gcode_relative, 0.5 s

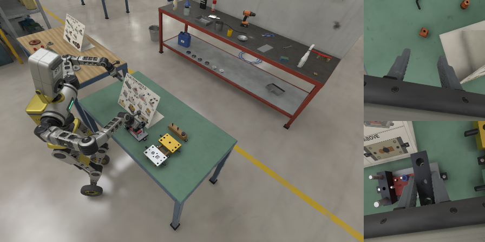R 533 -13 992, 36 35 -87, 70 -71 0, 26. L 319 522 1009, 48 12 -87, 25 -97 0, 50. Base. Camera 736 -887 2108, 8 63 -77, 100 -5 7

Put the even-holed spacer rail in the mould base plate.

T1 G91 G1 X0.8 Y0.7 Z-13.2 A0.4 B-0.1 C0.0 S13.6
